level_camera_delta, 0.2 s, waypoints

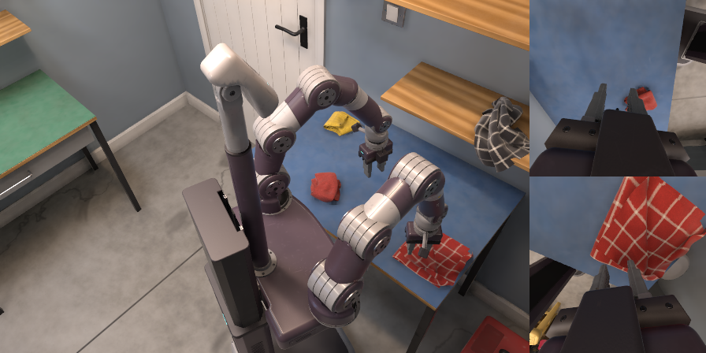R 363 1230 712, 0 100 3, 100 0 -9, 35. L 259 1126 957, 5 100 0, -91 4 -42, 40. Base. Camera 2066, -7 76 65, 100 9 0

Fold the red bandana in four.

R497514506500496499507 L500500500 B500500500
